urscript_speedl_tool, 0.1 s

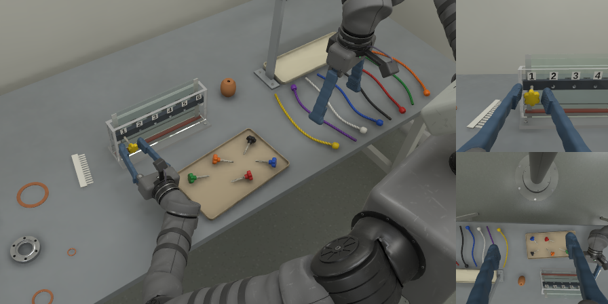R 267 741 760, 0 100 0, -69 0 -73, 124. L -208 1021 844, -58 0 82, 80 18 57, 37. Camera 1118, 4 77 63, 100 -5 0

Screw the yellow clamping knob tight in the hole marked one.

speedl(in_tool([0.000, 0.000, 0.000, 0.00, 0.00, 0.00]), a=5) # right
rq_move(0) # right
speedl(in_tool([-0.001, -0.006, -0.001, -0.01, 0.02, -2.31]), a=5) # left
rq_move(178) # left
